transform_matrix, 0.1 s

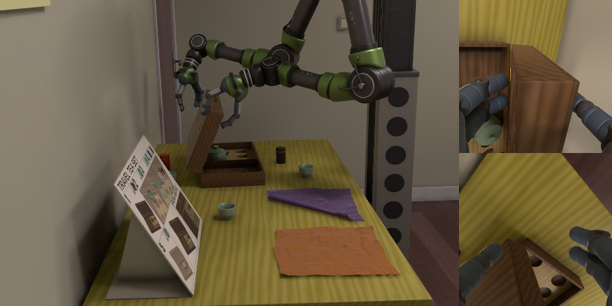R 596 -303 186, 0 0 -100, -58 -81 0, 70, tips 0 -44 146, 12 43 147, -12 43 147. L 449 112 228, 57 9 -82, 81 12 58, 58, tips 0 39 146, 12 -36 147, -12 -37 147. Base. Camera 236 1889 619, 9 -96 -27, -100 -9 -3
right matrix: 0.813 -0.582 -0.003 0.596 -0.582 -0.813 0.001 -0.303 -0.003 0.001 -1.000 0.186; gripper: 0.070; thumb: 0.000 -0.044 0.146; index: 0.012 0.043 0.147; middle: -0.012 0.043 0.147
left matrix: -0.154 0.807 0.571 0.449 0.988 0.123 0.092 0.112 0.004 0.578 -0.816 0.228; gripper: 0.058; thumb: 0.000 0.039 0.146; index: 0.012 -0.036 0.147; middle: -0.012 -0.037 0.147
base: 0.000 0.000 0.000

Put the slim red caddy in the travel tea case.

right matrix: 0.798 -0.603 0.009 0.607 -0.603 -0.798 0.000 -0.224 0.007 -0.005 -1.000 0.190
left matrix: -0.145 0.738 0.659 0.414 0.989 0.107 0.098 0.106 0.002 0.666 -0.746 0.218; gripper: 0.059; index: 0.012 -0.037 0.146; middle: -0.012 -0.037 0.146
